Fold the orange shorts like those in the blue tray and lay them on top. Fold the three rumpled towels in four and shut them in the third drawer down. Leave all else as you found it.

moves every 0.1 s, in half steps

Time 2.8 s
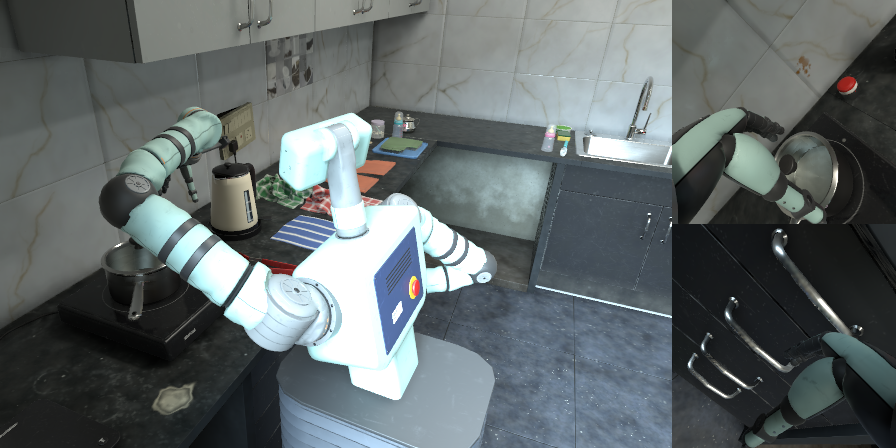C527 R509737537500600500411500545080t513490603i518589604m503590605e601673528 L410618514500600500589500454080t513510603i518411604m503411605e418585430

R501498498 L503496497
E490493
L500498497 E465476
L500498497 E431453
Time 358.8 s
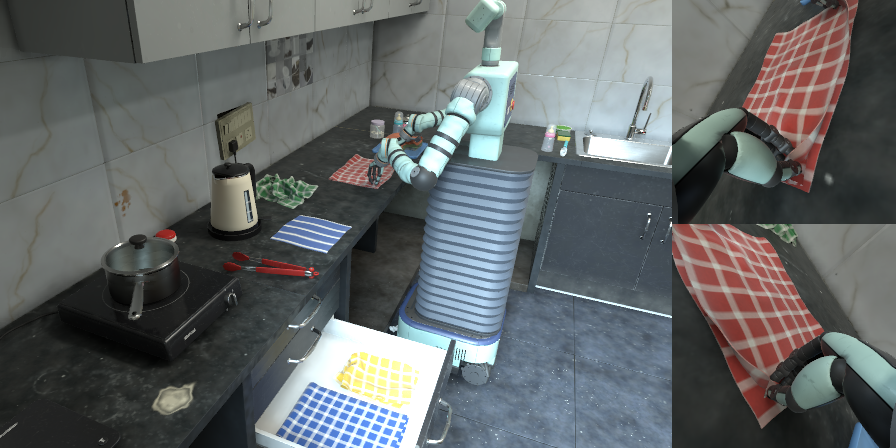C527 R574691791500600500400500498003t513532604i518548605m504548605e663636825 L548691724500600500550500414003t513468604i518452605m503452605e579650633

Rt500496501m500502501
Rt500499500 Lt500501500
Rt500498500i500503500m500502500 Lt500502500i500497500m500497500
R504496498 L503498497t500502500
R506496499t500497500m500503500 L505498496t500503500
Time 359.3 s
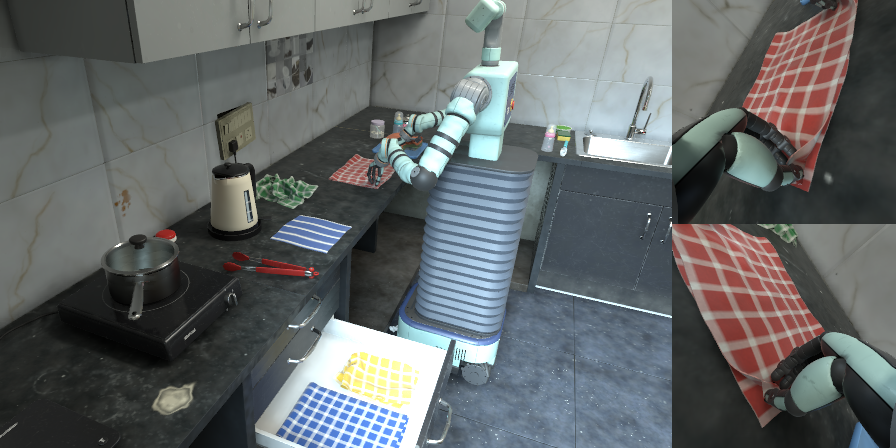C527 R575691791500600500400500498010t513528604i518551605m503551605e663637825 L548691724500600500550500414011t513472605i518449605m503449605e579650633

R508496499t500496500i500504500m500504500 L506496493t500504500i500497501m500497501
R508496499t500497500i500503500m500503500 L506496493t500503500i500498500m500498500
R509496500t500495500i500505500m500505500 L506496493t500505500i500495500m500495500
R511496500t500497500i500502500m500503500 L505498491t500502500i500498500m500498500
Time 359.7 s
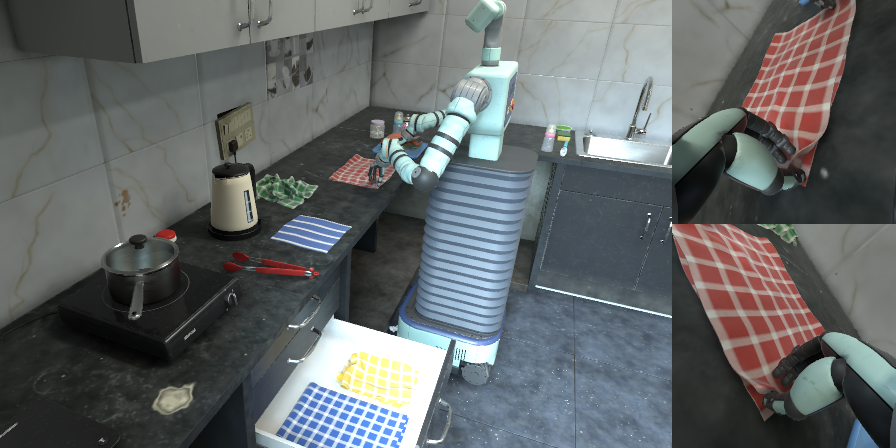C527 R576691791500600500400500498019t512523604i518555605m503555605e664636826 L549691722500600500551500414019t512476605i518445605m503445605e580650631

R511498500t500494500i500506500m500506500 L505498491t500506500i500494500m500494500
R511498500m500504500 L507496492
R512496497 L507496490
R513496499 L508496490
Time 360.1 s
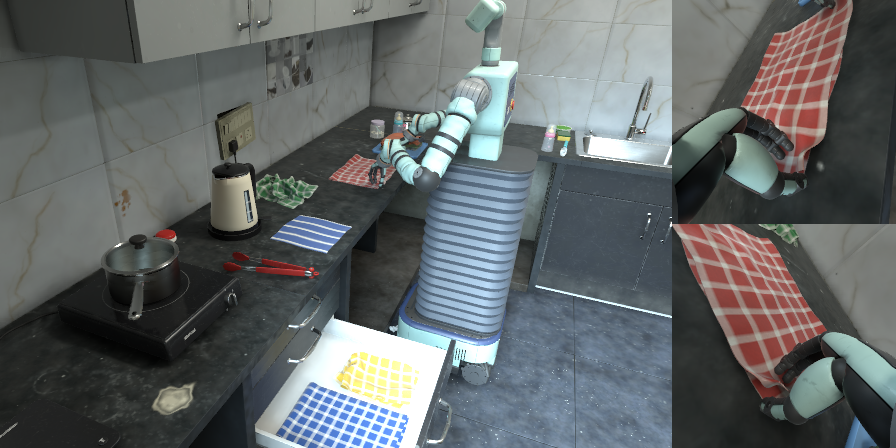C527 R579691791500600500400500498028t512519604i518560605m503560605e666636826 L550691721500600500550500414028t512481605i518440605m503440605e581649629

R513494501 L510496489
R515494500 L509494487
R513494499 L508494488
R509492500t500497500i500502500m500503500 L505492491t500502500i500498500m500498500
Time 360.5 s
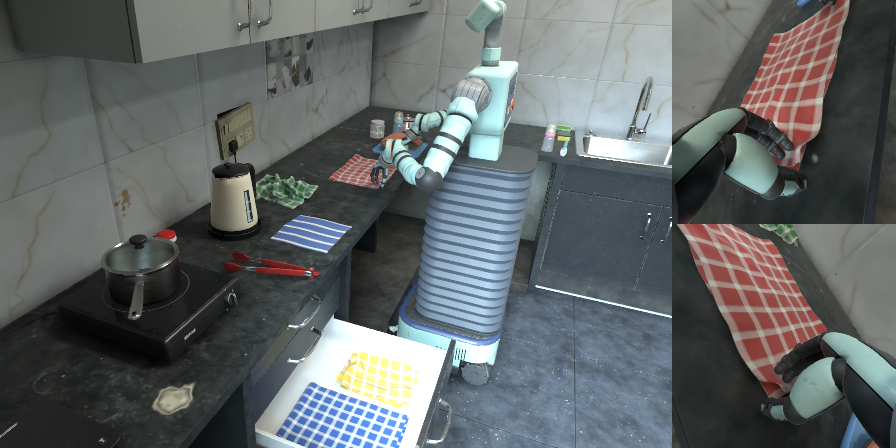C527 R581690791500600500400500498029t512518604i518560605m503560605e669635826 L552690718500600500551500414029t512481605i518440605m503440605e582649627

R504482505500492500500 L499484494500508500500t500503500i500497500m500497500
R499472507500484500500i500502500 L493474494498516501500t500502500i500498500m500498500
R496466506500480500500t500496500i500504500m500503500 L488466497498518501500t501504500i500496500m500496500
R496460506500480500500t500498500i500503500 L485460500500520500500t501502500i500498500m500498500
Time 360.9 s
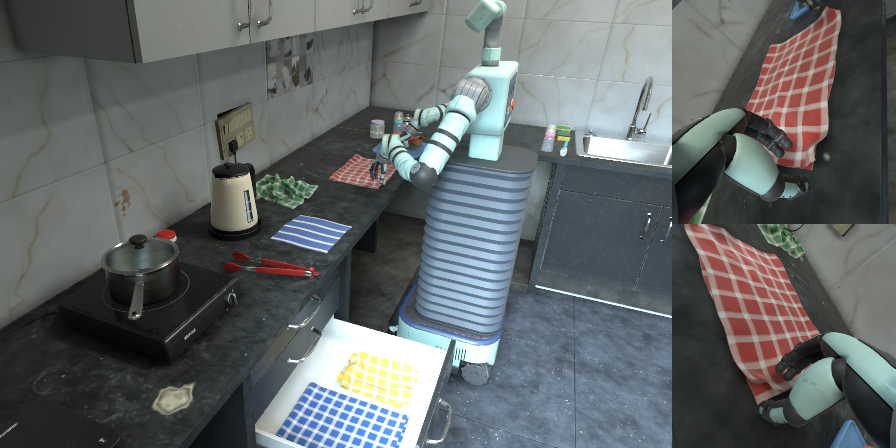C527 R581684792500600500401500486036t512515604i518564605m503564605e668629831 L550684718500600500540500408036t513485605i518436605m503436605e577645625

R500460504500476500500t501495500i500505500m500505500 L479460503500524500500t500506500i500495500m500495500
R504462500500472500500t501498500i500502500m500502500 L474462505500526500500t500502500i500498500m500498500
R506464499500470500500t500494500i500505500m500506500 L468464508502526499500t500506500i500494500m500494500
R509462500500470500500t500498500i500502500m500502500 L462464508502528499500t500502500i500498500m501498500
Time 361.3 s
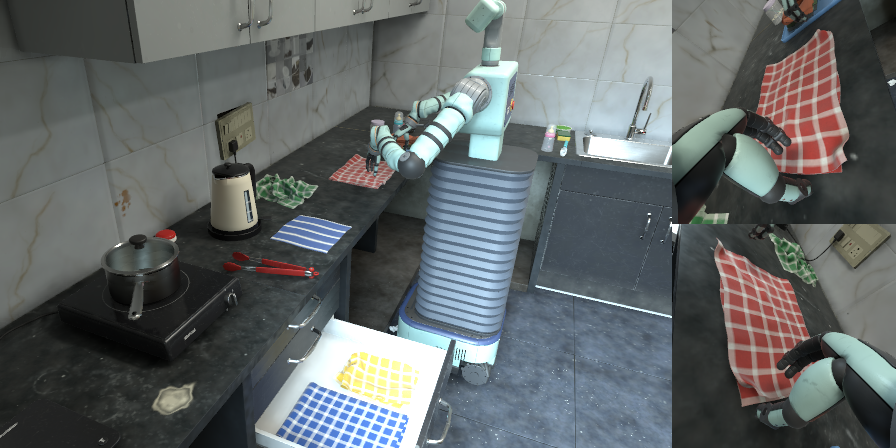C527 R582676793500600501406500465045t513510604i518568605m503569605e666619836 L543677719500600500521500402045t513489605i518432605m503432605e567637625

R508464499500470500500t500493500i500506500m500506500 L460464509500528500500t500507500i500493500m501494500
R507468497498470501500t500498500i500502500m500501500 L463468510500528500500t500502500i500498500m500499500
R508474499497470499500t500493500i500507500m500506500 L469474509500528500500t500507500i500494500m500494500
R506480499500472500500m500505500e484466509 L476478506500526500500i500495500m500495500
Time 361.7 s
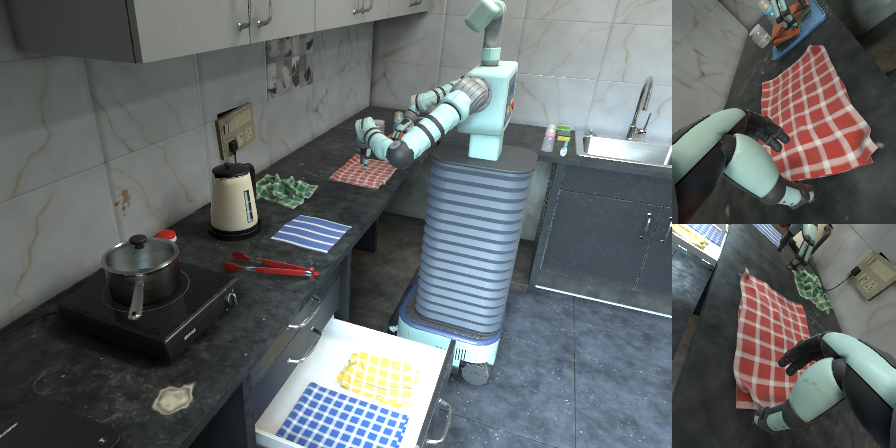C527 R583670793499600500417500445055t513505604i518574605m503573605e664610840 L535671722500600500499500400055t512494605i518427605m503427605e558629629

R504488498500482500500 L488486503500516500500m500495500
hold
L502496499
hold
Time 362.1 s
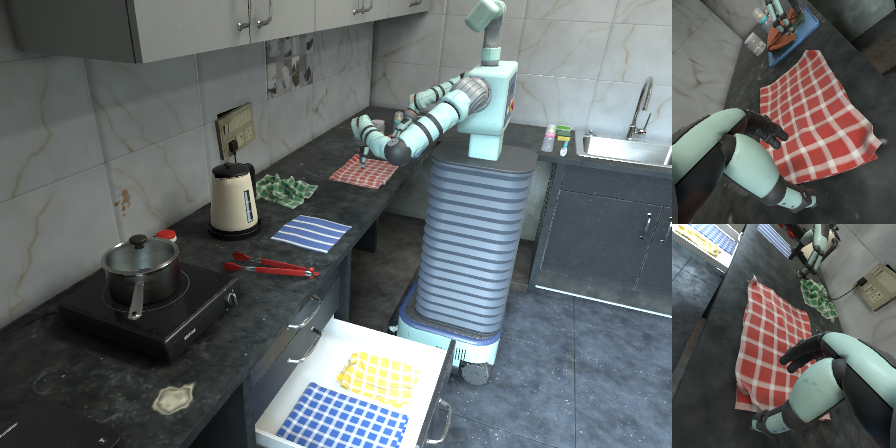C527 R583670793500600500420500440061t513502604i518577605m503576605e663607841 L534670722500600500495500400061t512497605i518424605m504424605e556627631

R500496496500498500500 L501498502t500501500
R495502485500492500500 L498500516500506500500
R488508473500486500500t500499500m500501500 L497502532500512500500m500499500
R483510462500482500500 L492504545500512500500
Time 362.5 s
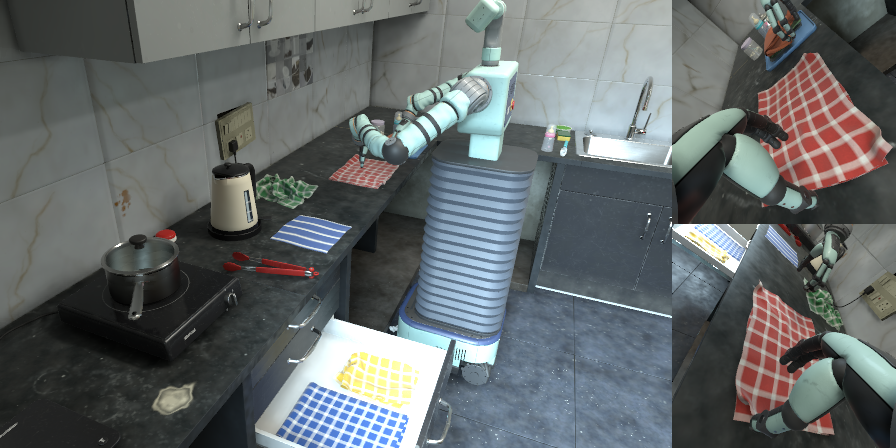C527 R581671788500600500425500434062t513502604i518577605m503577605e660609840 L534670727500600500489500401062t512498605i518424605m504423605e554628635

R480512456500480500500 L492504554500512500500i500499500e486512561
R478512451500482500500 L492504561500514500500
R476514447500482500500i500501500m500501500 L490504566501514502500t500501500
R475514443500482500500 L489502568501512502500
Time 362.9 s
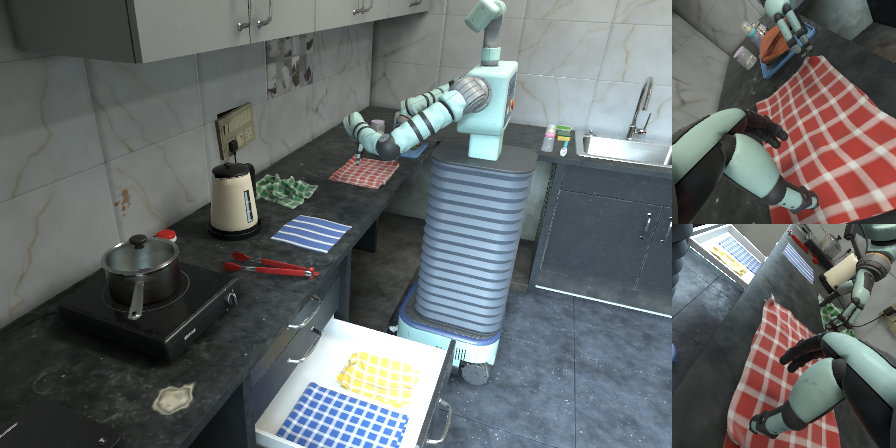C527 R575675778500600500435500424063t512501604i518577605m503577605e650616836 L531672742500600499479500402063t512499605i518423605m504423605e551630650

R475514443500482500500t500499500 L491504568501512502500m500499500
R475514445501482502500 L490504566503514501500
R476514447501482502500i500501500 L489504564503514501500i500499500
R479512453500482500500 L491502559501512502500
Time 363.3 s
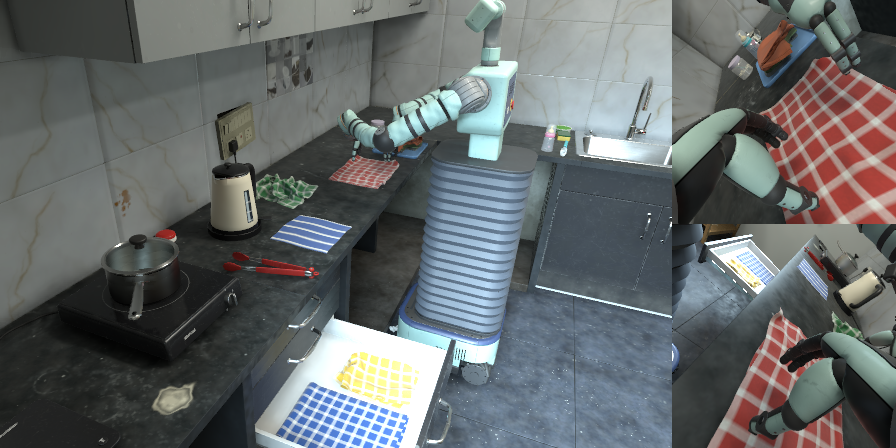C527 R569679766500600500447500415064t512501604i518578605m503578605e638621830 L529674757501600500468500405064t512499605i518422605m503422605e550628668

R483510457500480500500m500501500 L493502552501512502500t500501500m500499500
R486506465500482500500 L496502539501512502500
R489504474500484500500 L498500529501512502500
R496502486501490502500 L500496515
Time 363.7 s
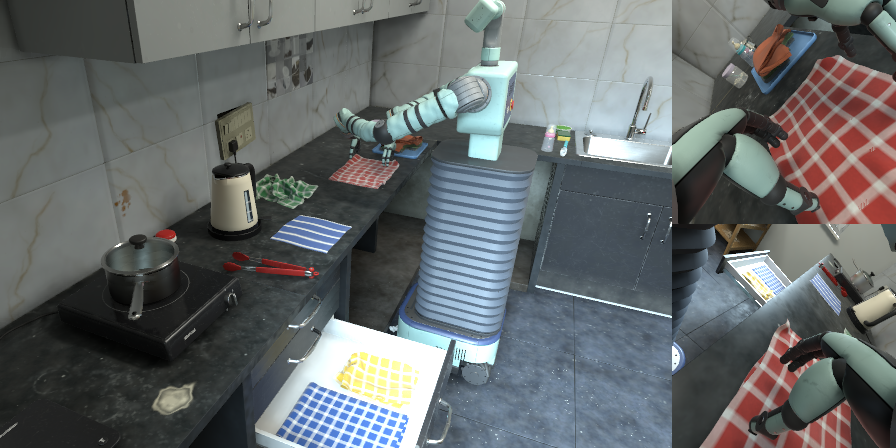C527 R566681759501600500458500409065t512500604i518578605m503578605e630623825 L528675765500600500460500409066t512500605i518422605m503421605e551625681

R499498494501496502500
hold
R502496499 L501498497500500500500
hold
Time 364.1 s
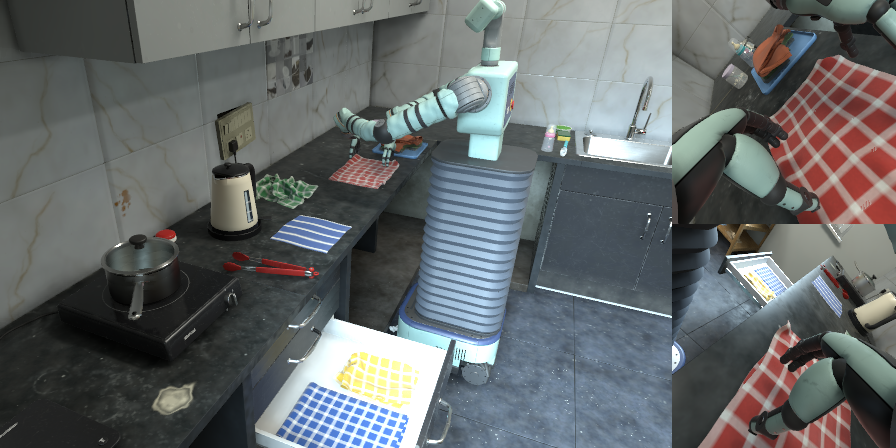C527 R566681759500600500459500409065t512500604i518578605m503578605e629623825 L527675765500600500460500409066t512500605i518422605m503421605e551625682

hold
L502496499
hold
Re498506501 Le498506501
R501496497e497510503 L501496497e495510498
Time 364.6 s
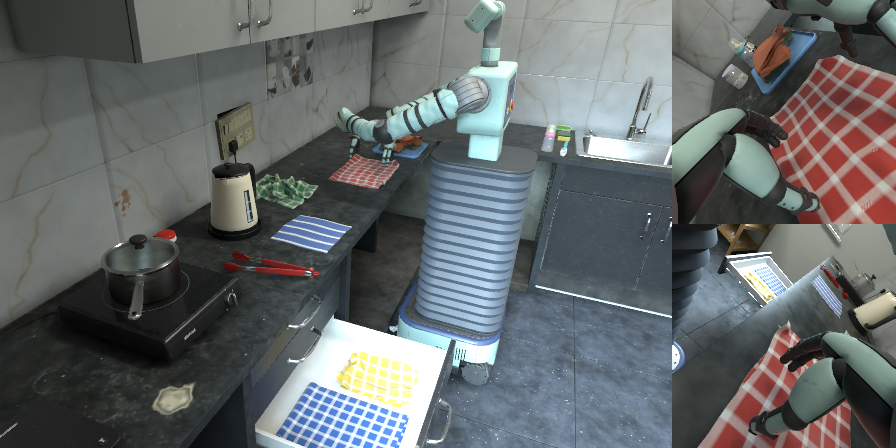C527 R566681759500600500459500409065t512500604i518578605m503578605e629624825 L528675765500600500460500409066t512500605i518422605m503421605e551625682

Re494510507 L501496497e492514497
R502494499e493510510 L502494499e489516496
Re494514511 L502494499e487518495
Re492516512 Le484522494
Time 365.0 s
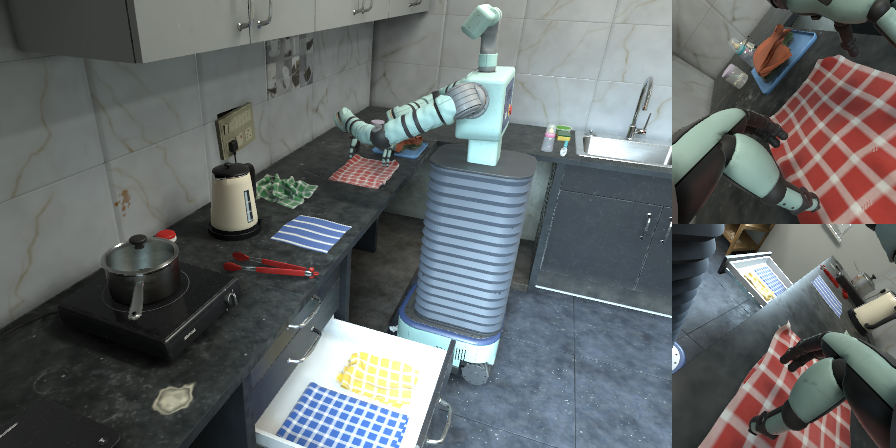C527 R566681759500600500459500409065t512500604i518578605m503578605e629627827 L527675765500600500460500408066t512500605i518422605m503421605e548629680

Re489516514 Le482524495
Re489518514 Le480524494
Re487518515 Le480526494
Re487518515 L501494497e479528496
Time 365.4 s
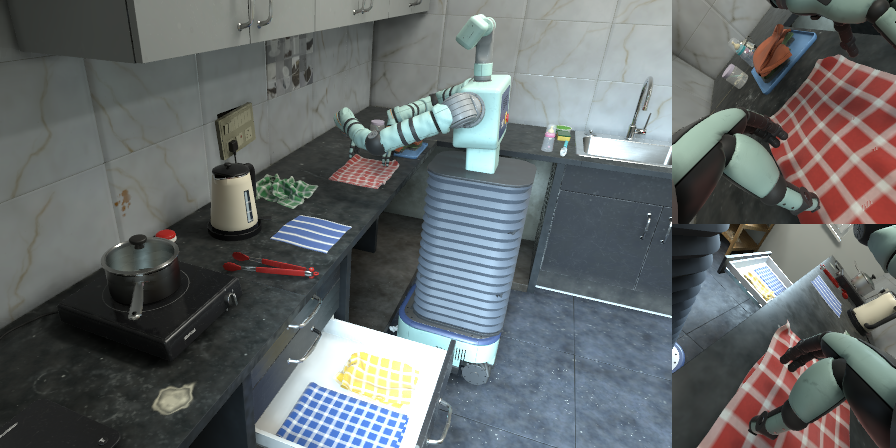C527 R566681759500600500459500409065t512500604i518578605m503579605e626630830 L527675765500600500460500408066t512500605i518422605m503421605e544635678

Re487520515 Le479528496
Re484520514 Le477526497
Re484520514 Le478526499
Re484518514 Le478524499
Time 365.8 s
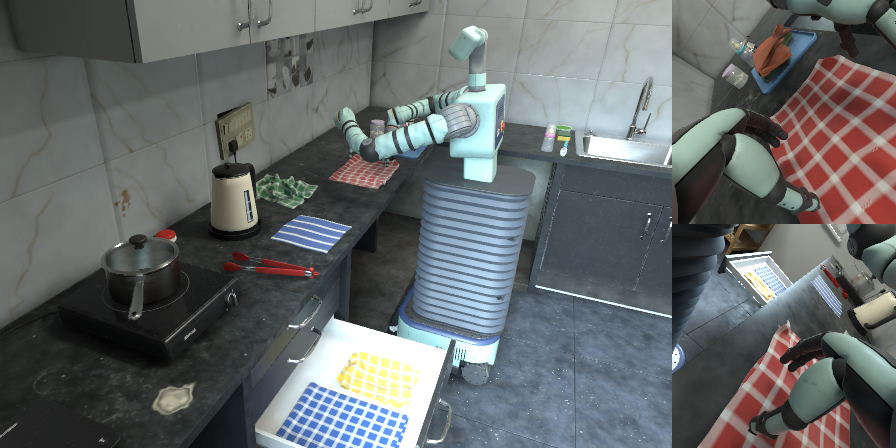C527 R566681759500600500459500409065t512500604i518578605m503579605e623635834 L527674765500600500460500409066t512500605i518422605m503421605e539641677

Re483518512 Le478524501
Re483518512 Le478524501
Re483520512 Le477524502
Re482520513 Le477526502
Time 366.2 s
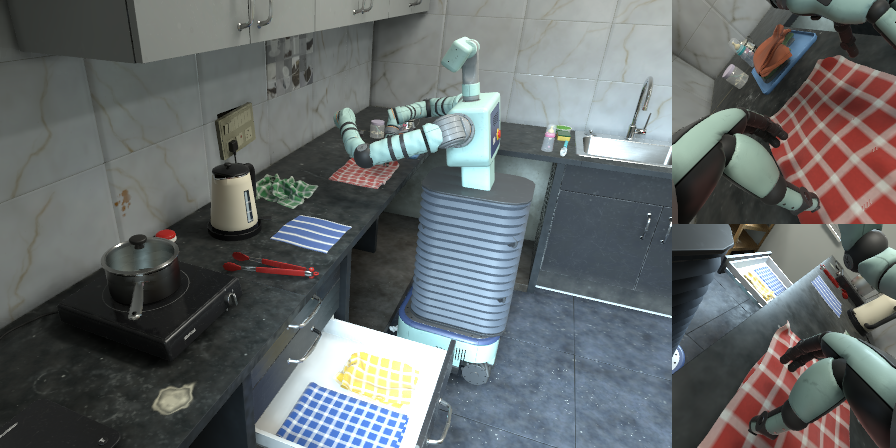C527 R566681759500600500459500409065t512500604i518578605m503579605e620639837 L527674765500600500460500408066t512500605i518422605m503421605e534647676

Re482518513 L502498499e477524504
Re484516509 Le482520504
R502498499e488514508 Le486516504
Re491512504 Le488512503
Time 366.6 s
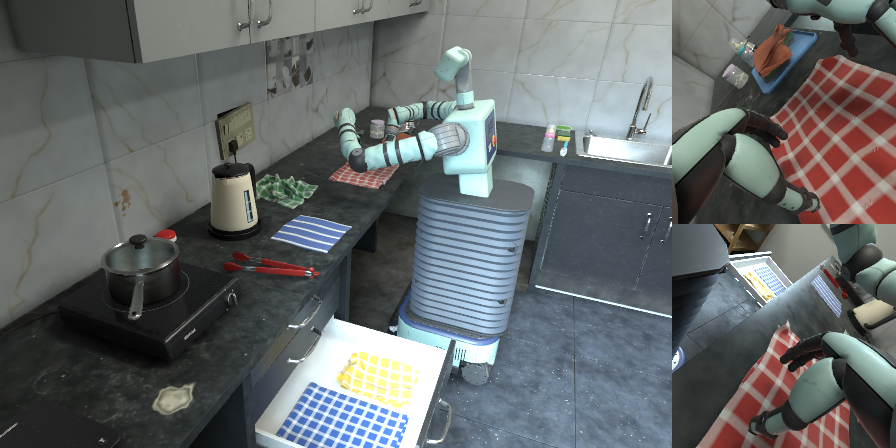C527 R566681759500600500459500409065t512500604i518578605m503579605e617642839 L527674765500600500460500408066t512500605i518422605m503421605e529651677

R503500497e493512503 L504500498e491512504
R501500497e495508502 L502500499e495508504
Re496506502 Le497506503
hold
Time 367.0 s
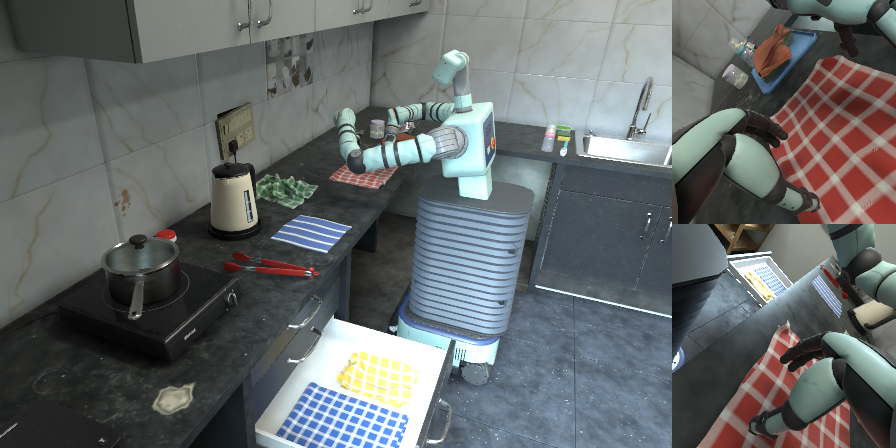C527 R566681759500600500459500409065t512500604i518578605m503579605e615643840 L527675765500600500460500408066t512500605i518422605m503421605e528652677

hold
hold
hold
R500504496 L493508510
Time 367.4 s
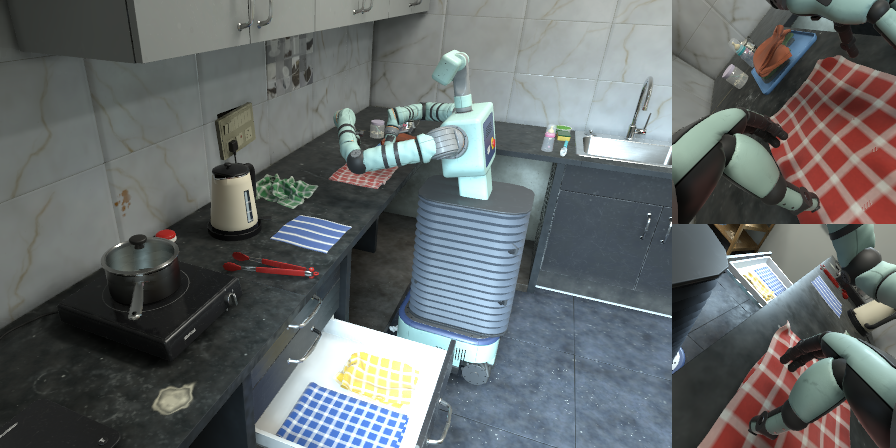C527 R566681759500600500459500409065t512500604i518578605m503579605e615643840 L527675766500600500460500409066t512500605i518422605m503421605e528653677

R499508494 L484518523
R499510492 L481524531
R499510492 L479526531
R499510492 L481526526
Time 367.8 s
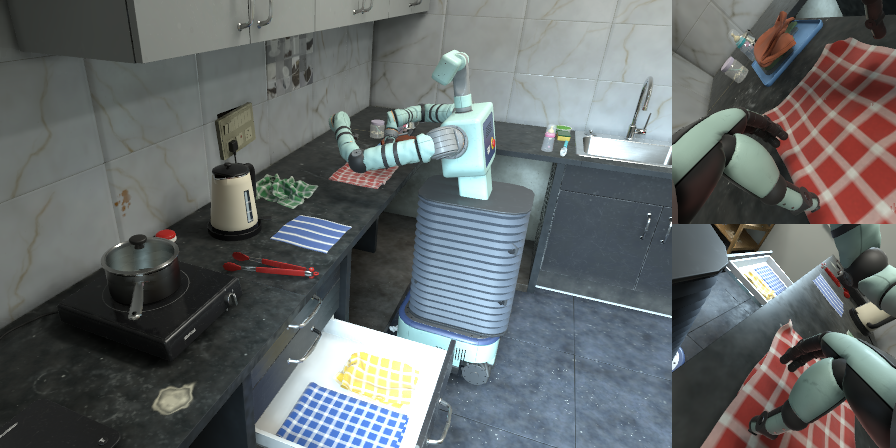C527 R565684758500600500459500409065t512500604i518578605m503579605e614645839 L522681773501600500459500409066t512500605i518422605m503421605e529654684

R499512492498500501500 L488524521501500502500
R499514494 L492522512
R500514496 L496520506
R501514497 L501518502
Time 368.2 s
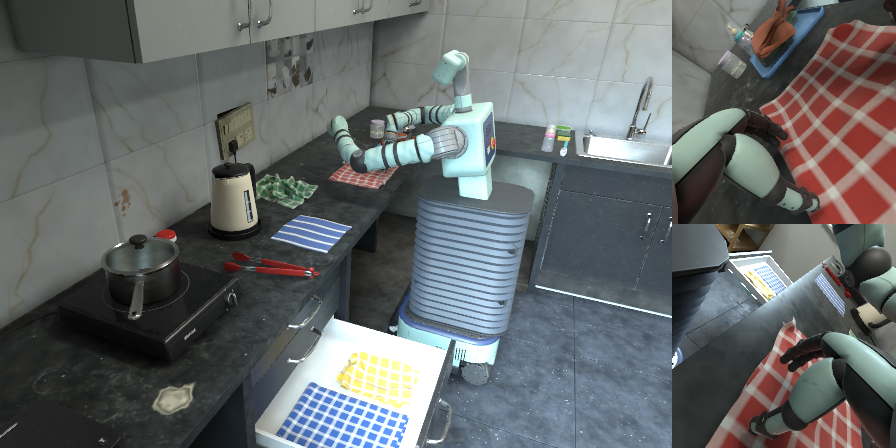C527 R564687757500600499459499409065t512500604i518578605m503579605e614648838 L521686775500600500459500409066t512500605i518422605m503421605e531656687

R501514497 L501516502
R501510497 L501514502
R501508497 L500510500
L502504499
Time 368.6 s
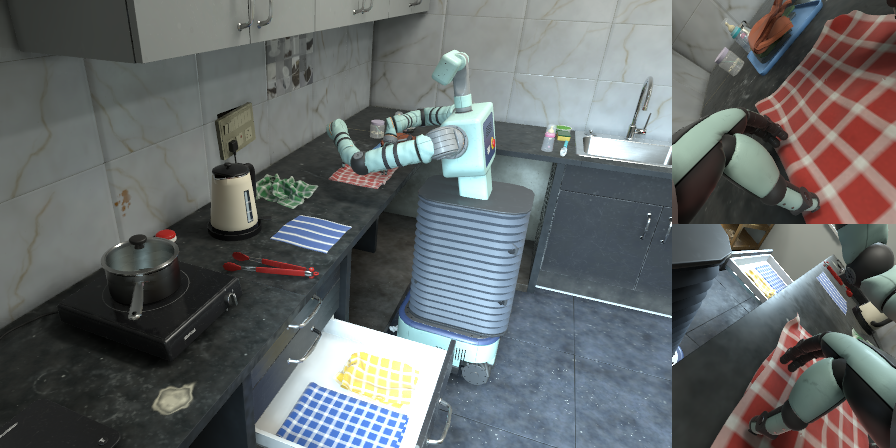C527 R564690757500600499459500409065t512500604i518578605m503579605e614650838 L520689776500600500459500409066t512500605i518422605m503421605e532658688

hold
hold
R501500497 L501498497
R501506497 L501508497
R502510499 L501518497
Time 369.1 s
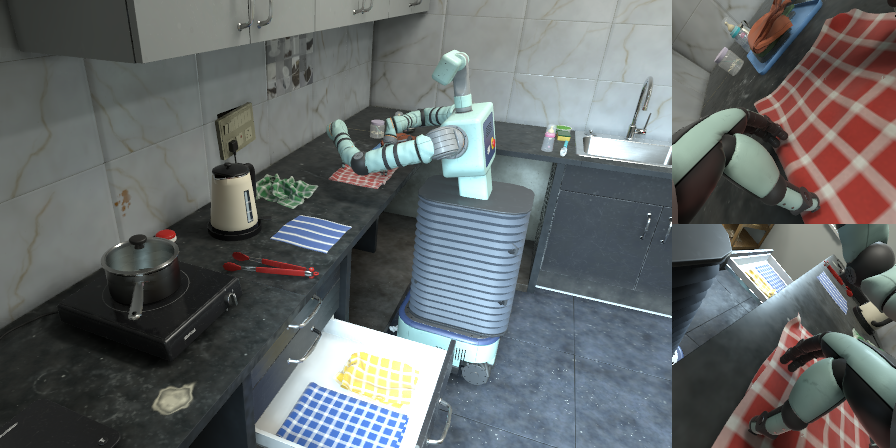C527 R564691756500600499459499409065t512500604i518578605m503579605e614651837 L520690776500600500459500409066t512500605i518422605m503421605e532658688

R502510499 L502522499
R502508499 L502522499
L503516497
L502516495
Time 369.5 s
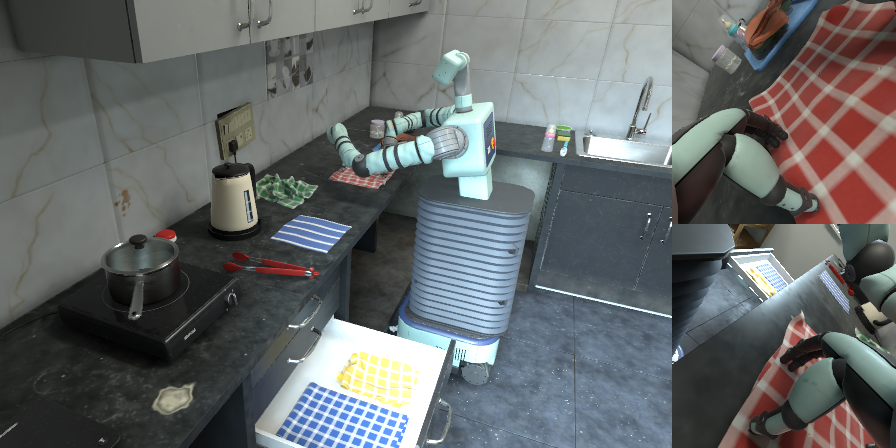C527 R565693756500600500459499409065t512500604i518578605m503579605e615652837 L521693776500600501459501409066t511501605i518422605m503422605e533660688

R497500499 L501514497i500499500
R497504499 L499512498t502499500
R500504500 L498510496i500499500
R500504500 L500508496t502499500m500499501
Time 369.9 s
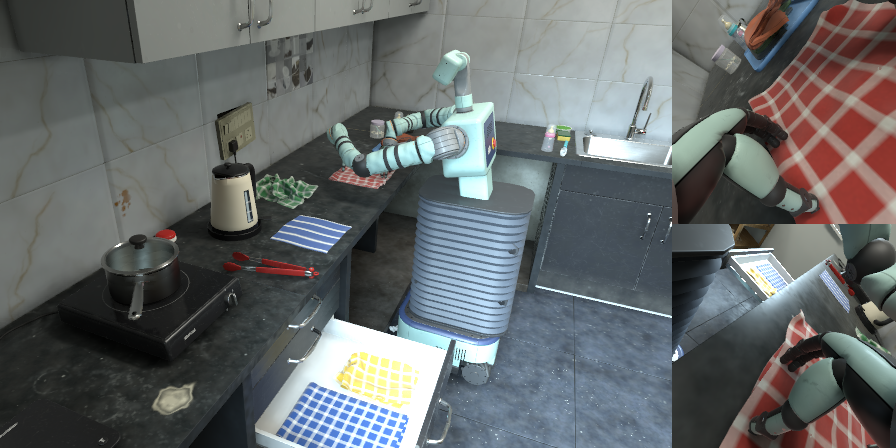C527 R565693756500600499459499409065t512500604i518578605m503579605e615653837 L521693776500600501459501409066t512500604i518421605m503421605e533660688

L501508497t502499500
R500504500i499501500
Lt503499500
Rt500502500i499499500m500499500 L501506497t502498500m500501501
Lt501494501i500503501m500502501
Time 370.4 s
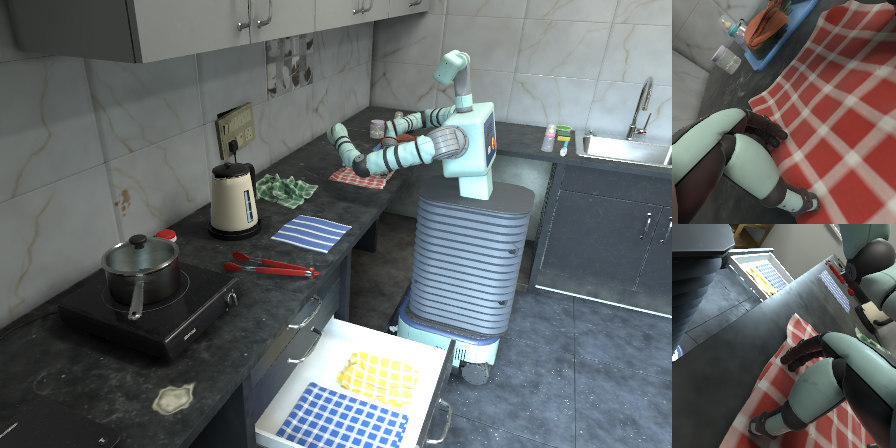C527 R564693756500600499459499409065t513500604i518578605m503578605e615653837 L521693776500600501459501409066t513500604i518421605m503421605e533660688

Rt500505500i500498500m500498500 Lt501489501i500506501m500504501
Rt500510501i500495501m500497501 Li500506500m500504500
R500506500t500512501i500493501m500496501 L499508498t501489500i500507500m500505500
Rt501514500i500491500m500494500 Lt501483499i500511500m500507500
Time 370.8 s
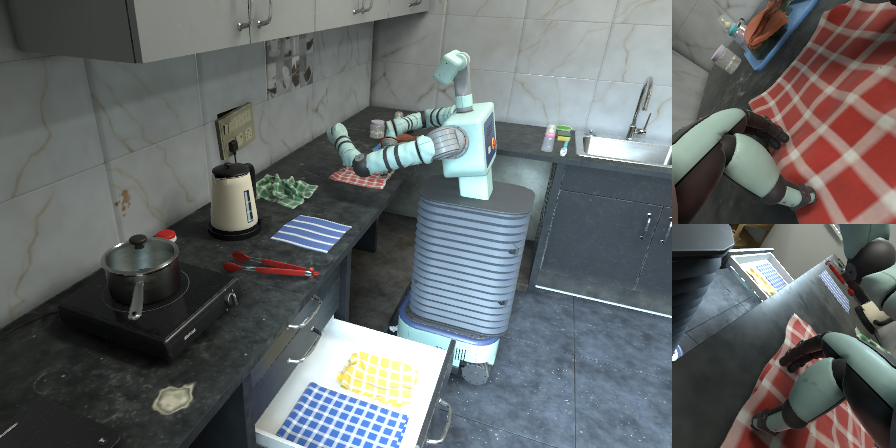C527 R564693756500600499459499409057t512505605i517574606m503576605e615653837 L521693776500600500459500409055t513493605i518426606m503425605e533660688

R500506500t501515500i500491500 Lt501482499i500511500m500507500
R500506500t502520498i500488499m500492499 L501508497t501487499m500506500
Rt501515498 Li500507499m500505500
R500504500t501506499i500495499m500497500 L499506498t500501500i500503499m500502500
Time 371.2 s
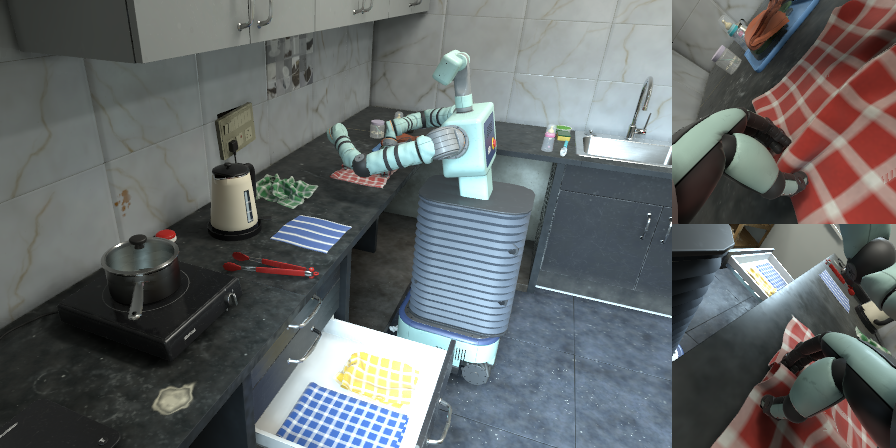C527 R564693756500600499459499409031t513522603i517565605m503568604e615653837 L521693776500600501459501409034t514480604i518434605m503432605e533660688

Rt500492501i500503500m500502501 Lt499509501i500498500m500498500
Rt499485501i500507500m500504501 Lt499513500i500494500m500495500
Rt499484501i500508501m500505501 Lt499514500i500493500
Rt499485500i500507500 Lt499513500i500494500m500496501
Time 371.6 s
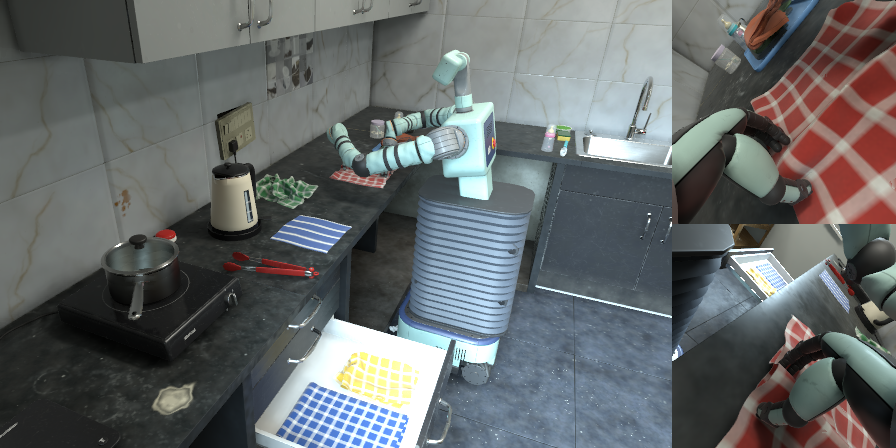C527 R564693756500600499459499409047t513511604i517571605m503571605e615653837 L521693776500600500459500409047t513490604i518430605m503429605e533660688

R502504499t500488500i500505500m500503500 Lt500510500i500495500m500497501
Rt500491500m500503500 L501506497t500508500i500496500
Rt500499500i500501500m500501500 Lt500503500i500499500m500499501
Rt501510500i500495500m500497500 Lt500495500i500502500m500500501
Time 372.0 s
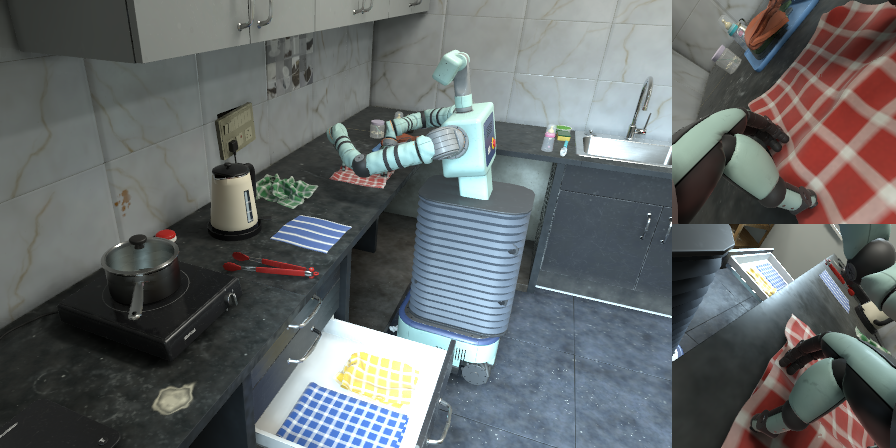C527 R564693756500600499459499409057t512503604i517573605m503573605e615653837 L521693776500600501459501409056t512497604i518427605m503429605e533660688

Rt501521499i500489500m500493500 L501508497t501486500i500508500m500503500
Rt502531495i500482498m500490499 Lt501478499i500512500m500506500
R500506500t502529494i500482497m500490498 Lt502474496i500515498m500508499
Rt501516496i500488498m500491499 Lt502480497i500512498m500508499
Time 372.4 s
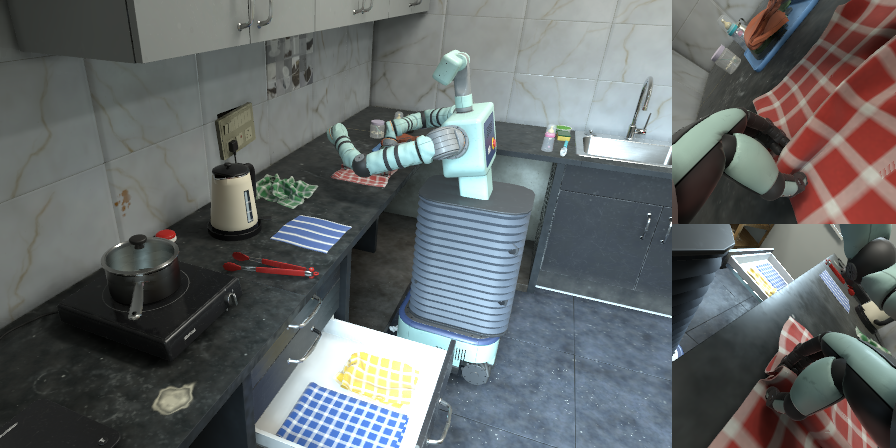C527 R564694756500600499459499409013t514533600i517556603m503562603e615653837 L521693776500600501459500409026t513476603i518439604m503435604e533660688

Rt500502500i500495500m500494500 Lt501491499i500508499m500506500
Rt499495503i500499501 Lt500501501i500503501m500504501
R502504499t499495503i500500501m500498501 Lt499503501
Rt499493502i500504501m500501501 Lt499506502i500498501m500500501
Rt499486502i500509501m500506501 Lt499511502i500493501m500496501
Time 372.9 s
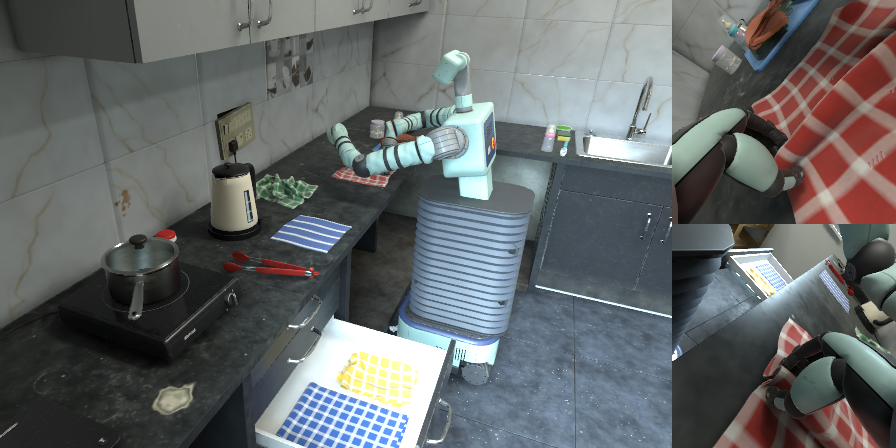C527 R564693756500600499459499409012t513530602i517554604m503557604e615653837 L521693776500600501459501409020t514474603i517443604m503440604e533660688

Rt499482502i500513501m500510501 Lt499514502i500490501m500493501
Rt500483502i500513501m500510501 Lt499514501i500490501m500493501
Rt500484501i501511501m500508501 Lt500514501i500491501m500494501
Rt500486501i501508501m500505501 Lt500512500i500493500m500495500
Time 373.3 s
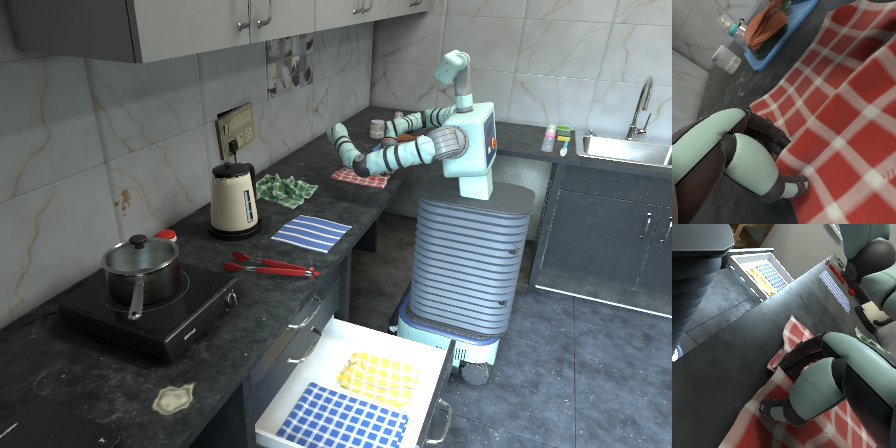C527 R564693756500600499459499409037t513516604i517566605m503567605e615653837 L521693776500600501459501409037t512485604i517435605m503434605e533660688

R501504502t500488501m500504501 Lt500510500
Rt500491500
R500506500i500502500m500501500 Li501497500m500498501
Rt501506500i500498500m500499500 Lt501500500i501499500
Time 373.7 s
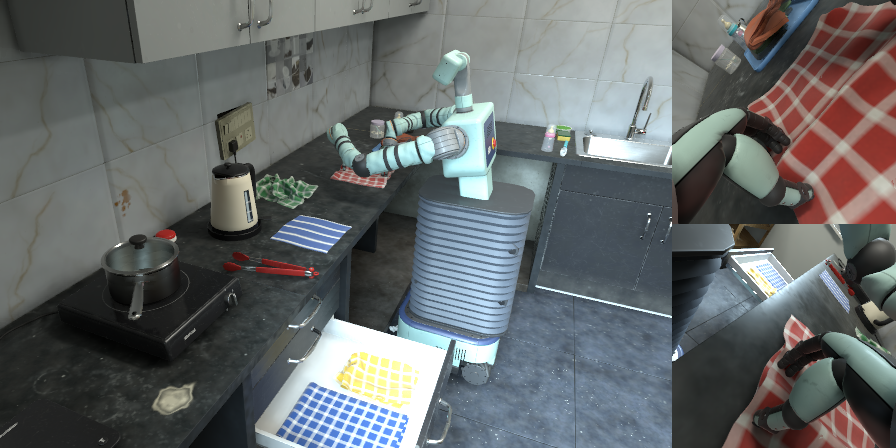C527 R564693756500600499459499409051t512506604i518570606m504569605e615653837 L521693776500600500459500409048t512492604i518431605m503432605e533660688

Rt501519498i499491499m500495499 L499506498t501492500i500503500m500501500
R500504500t502530495i499484498m500491499 Lt501485499i500508500m500503500
Rt502530493i499483497m500490498 L501508497t501479497i499512499m500505499
Rt501517496m500492499 Lt501480496i500513498m500506499
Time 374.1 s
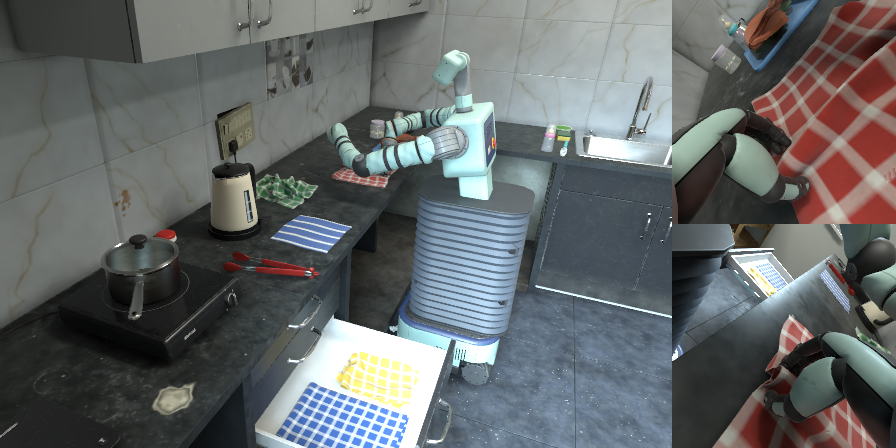C527 R564693756500600499459499409015t514531601i517557604m504561604e615653837 L521693776500600501459500409033t513481603i518436605m503434604e533660688

Rt500503500i500495499m500495500 Lt501488498m500506500
R502502499t499495503i501500501m500497501 Lt500498500i500504500
R502504499t499493503i501502501 Lt500503502
Ri500502501 Lt499504502i500500501
Rt500495502m500500501 L498508496t499504502m500501501
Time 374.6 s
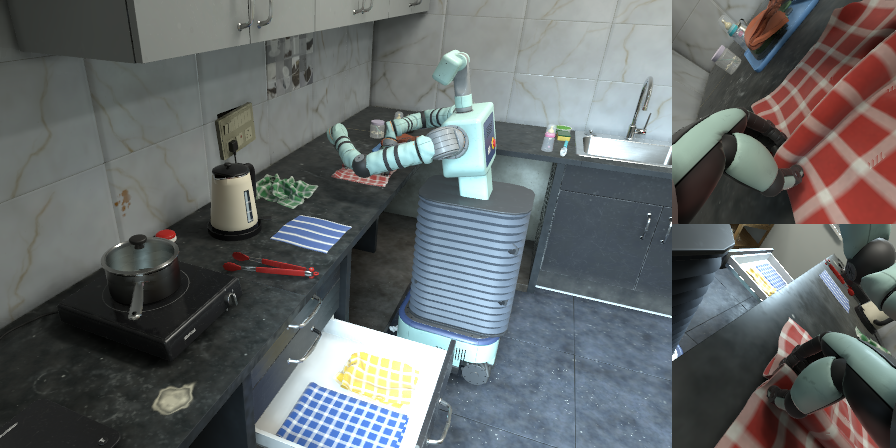C527 R564694756500600499459499409010t513531602i517553603m504556604e615653837 L521693776500600501459501409018t513473603i517444604m503440604e533660688

Rt500495502i500503502 Li500499501m500501501
Rt500493502i500505502m500502501 Lt499506501i500498501m500500501
R500506500t500488502i501508502m500506501 Lt499509501i500495501m500498501
Rt500486502i501510501m500508501 Lt499511501i500493501m500496501
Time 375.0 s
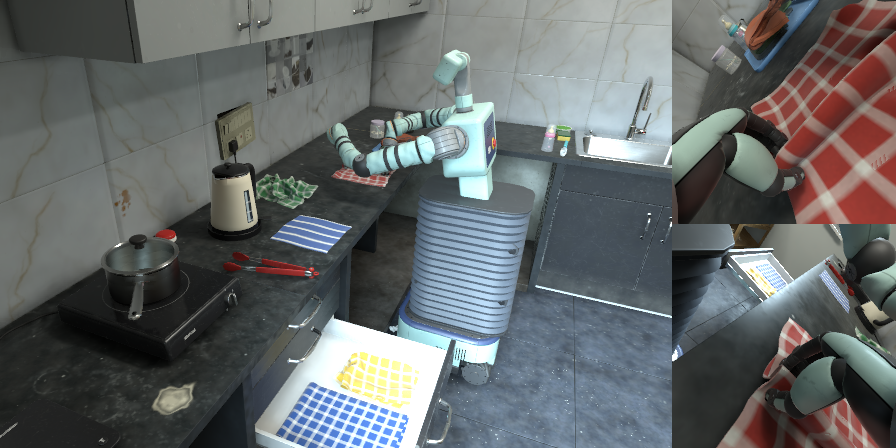C527 R564693756500600499459499409015t513528603i517554604m504557604e615653837 L521693776500600501459501409021t513475603i517443605m503440605e533660688

Rt500486501i501511501m500508501 Lt500511501i500492501
R500506500t500487501i500510501m500506501 Lt500510501i500492501m500496501
Rt500488501i500508501m500505501 Lt500509501i501493501m500496501
Rt500490501 L501508497t500508501i501493501
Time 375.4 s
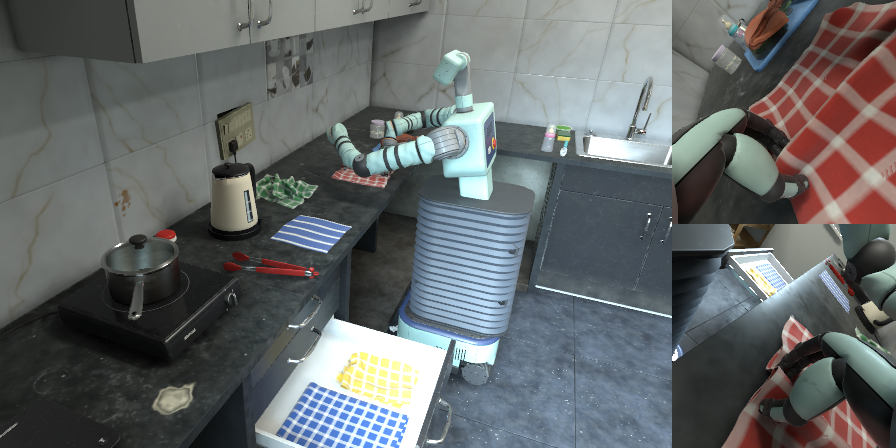C527 R564693756500600499459499409035t513516604i518563605m504564605e615653837 L521693776500600501459501409033t513483604i517438605m503437605e533660688

Rt500494501i500503501m500501501 Lt500505501i501496501m500498501
R500506500t500504500i500499500m500499500 Li500497500
Rt501513498i500493499m500496499 Lt501497500i500502500m500501500
R501504502t501520496i500489497m500494498 Lt501491499i500506499m500502499
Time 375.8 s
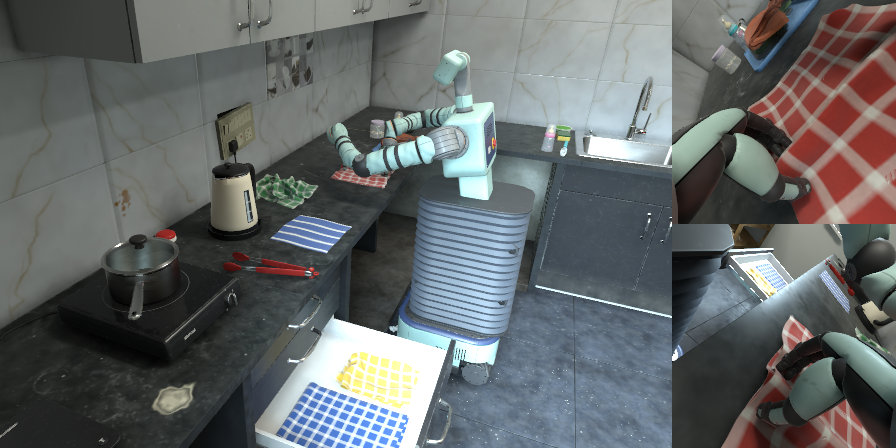C527 R564693756500600499459499409035t512515604i518563605m504564605e615653837 L521693776500600501459500409037t512486605i518436605m503436605e533660688

Rt502520495i500488497m500494498 L499508498t501486498i500509499m500504499
R502504499t501511498i500493499m500496500 Lt501486497m500504499
Rt500501501i500499501 Lt501491498m500503500
R502504499t499496502 Lt500498500m500502500
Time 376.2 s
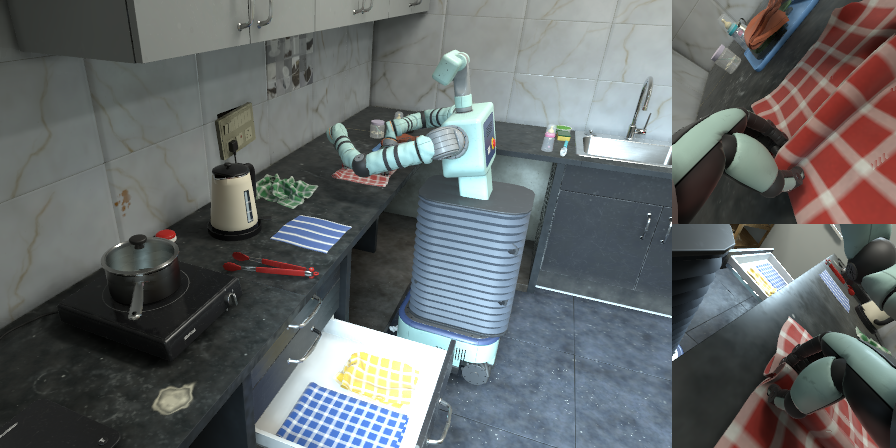C527 R564694756500600499459499409010t514532601i518553603m504557604e615653837 L521693776500600500459500409019t513473602i518443605m504440604e533660688

Rt499495502 Lt500502501i500501500
Ri500502501m500500501 Lt500503501
Rt499496502 L501508497m500501501
Rt499494502i500503501m500501501 Lt500504501i500499501m500500501
Rt499491502i500505501m500502501 Lt499506501i500497501m500499501
Rt500489502i500507502m500503501 Lt499507502i500495501m500498501
Rt500489501i500507501m500504501
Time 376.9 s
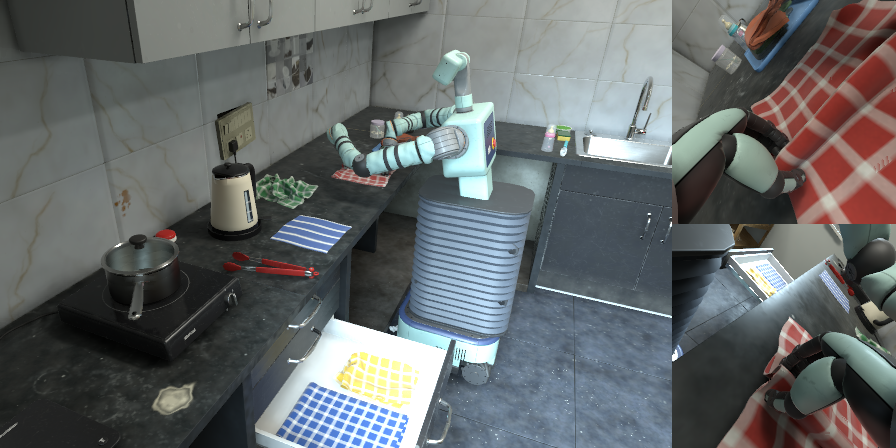C527 R564693756500600499459499409017t513527603i517556604m504558605e615653837 L521693776500600501459501409022t513477604i518444605m503441605e533660688

Rt500489501i500507501 Lt500507501i500494501m500498501
Rt500490501m500503501 Lt500507501m500498501
R500506500t500491501i501506501 Lt500508501i500495501m500497501
Rt500496501i500503501 Lt500505501i500497501m500499501
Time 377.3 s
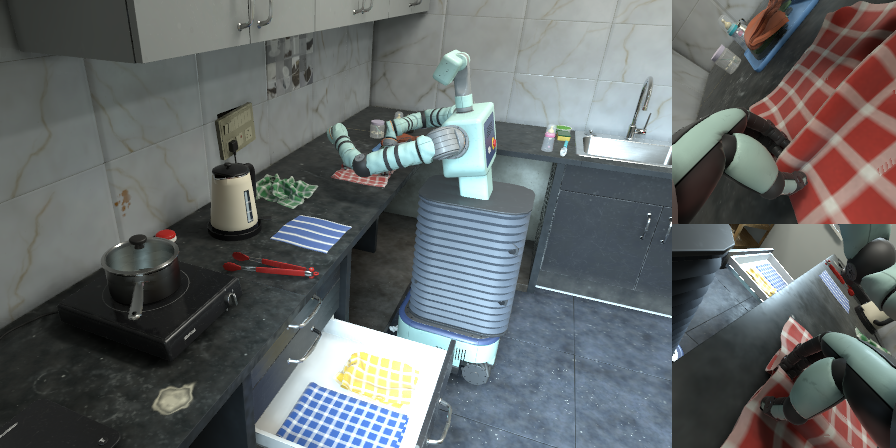C527 R564693756500600499459499409029t513518604i518560605m504560605e615653837 L521693776500600501459500409027t513480604i518441605m503440605e533660688

R500506500t500504500i500498500m500499500 Lt500505501
Rt501511498i500494499m500497499
Rt501516497i500491498m500495499 L499508498
Rt502517496i500490498m500495499 Lt500500501i500501500m500501500
